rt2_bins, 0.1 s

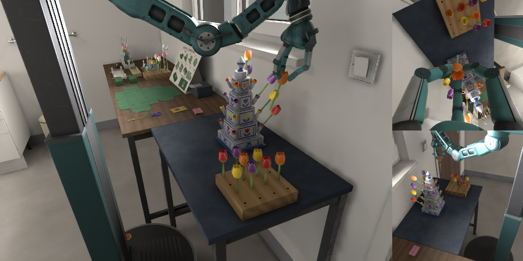R 578 -165 373, -20 18 -96, -70 67 27, 24, tips 0 -20 152, 18 11 152, -17 10 152. Base. Camera 138 -882 608, 18 87 -46, 97 -23 -7

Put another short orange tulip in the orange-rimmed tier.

0 135 145 135 133 133 134 239 128 128 128 128 128 128 128 128 128 128 128 128
